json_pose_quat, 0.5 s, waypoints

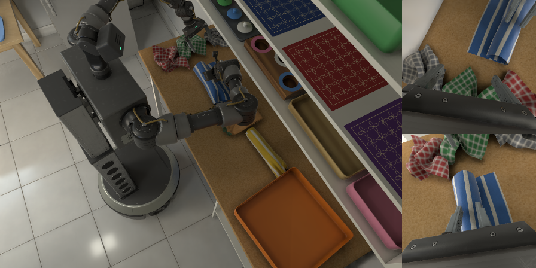R 551 -6 909, 8 57 -82, 99 -14 0, 30. L 625 170 938, 22 -44 -87, -98 -9 -20, 110. Base. Camera -63 -752 2175, 27 35 -90, 82 -57 2
{"right": {"position": [0.551, -0.006, 0.909], "rotation": [0.196, -0.719, -0.626, -0.229], "gripper": 0.030}, "left": {"position": [0.625, 0.170, 0.938], "rotation": [0.087, 0.698, -0.669, 0.241], "gripper": 0.110}, "base": [0.000, 0.000, 0.000]}

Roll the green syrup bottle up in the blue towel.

{"right": {"position": [0.578, -0.010, 0.909], "rotation": [0.196, -0.717, -0.629, -0.228]}}
